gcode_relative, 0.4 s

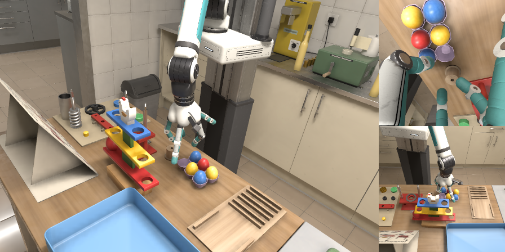R 416 378 136, -16 -4 -99, 37 -93 -3, 46, tips 0 -31 146, 111 -36 131, 18 25 147, -18 25 146, -113 -37 129. Base. Camera 876 994 657, -52 -68 -52, -83 56 9

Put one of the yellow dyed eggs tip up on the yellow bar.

G91 G1 X-10.6 Y30.2 Z-31.8 A-2.1 B0.9 C20.2 S46.4
